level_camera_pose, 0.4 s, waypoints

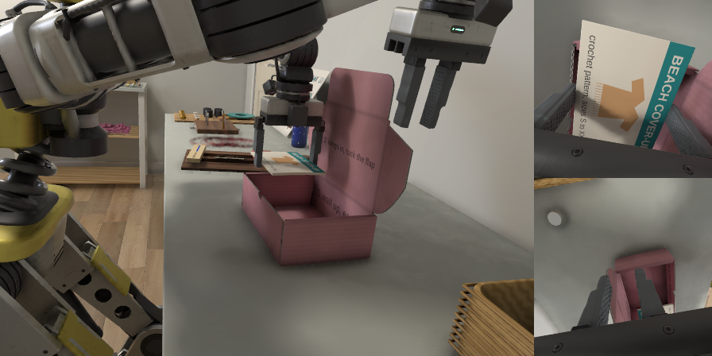R 192 63 502, -5 99 13, -95 -1 -31, 30. L 54 201 767, -1 100 1, 96 1 29, 105. Base. Camera 1098, 2 30 95, 100 -8 0
R548516375495599513405499469030 L513550442499600501596501529105 B500500500

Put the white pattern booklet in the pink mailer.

L520562424500600500596500529101
